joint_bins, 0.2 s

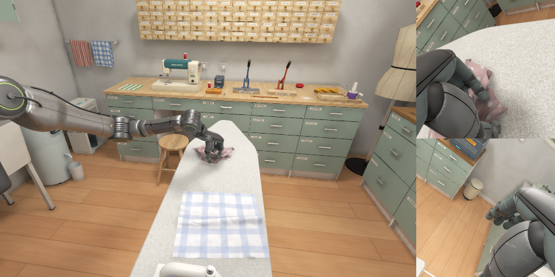R joints 121 7 36 13 -115 27, 709 45 1567, 0 0 -100, 100 0 0, 114, tips 18 -13 147, 25 124 148, 5 125 149, -15 125 145, -33 123 122. L joints 14 53 94 23 -84 54, 606 665 902, 1 1 -100, -66 -75 -1, 20, tips 18 -30 148, 18 -83 149, 8 -52 88, -12 -48 79, -25 -47 71. Torso joints 772. Camera 686 -169 1469, -11 87 -48, 99 14 1

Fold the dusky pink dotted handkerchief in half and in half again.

128 128 128 128 128 128 255 128 128 128 128 128 128 128 128 128 128 128 128 128 128 128 127 128 128 128 129 129 44 128 128 128 128 128 128 128 128 128 128 128 128 128 128 128 128
